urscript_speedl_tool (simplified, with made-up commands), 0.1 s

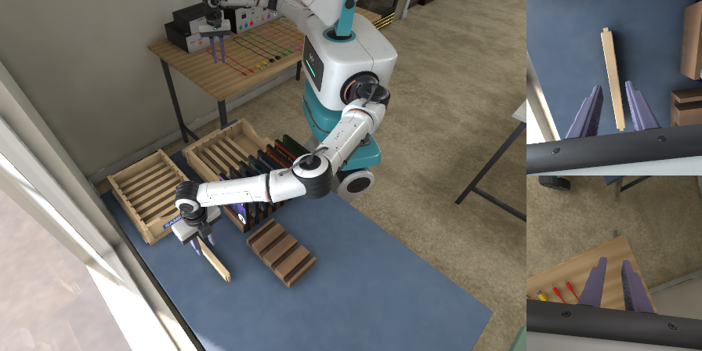R -208 708 1289, 0 100 0, -99 0 -16, 25. L -186 849 431, 0 100 0, 74 0 67, 38. Base. Camera 1693, -1 77 64, 100 1 0

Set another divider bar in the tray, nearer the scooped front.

right: speedl(in_tool([0.000, 0.000, 0.000, 0.00, 0.00, 0.00]), a=5)
right: rq_move(205)
left: speedl(in_tool([0.000, 0.000, 0.099, 0.00, 0.00, 0.00]), a=5)
left: rq_move(179)
set_base([0.000, 0.000, 0.00])
